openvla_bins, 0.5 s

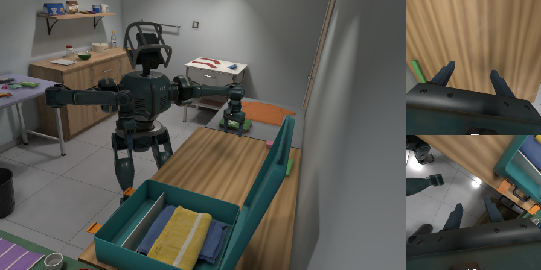R -326 42 1297, -2 93 36, 44 33 -83, 50. L 161 -15 1583, -4 92 39, -75 -28 60, 82. Base. Camera 1646, 9 -89 -45

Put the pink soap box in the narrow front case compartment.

128 128 128 128 128 128 116 201 122 185 134 103 120 216 128 128 128
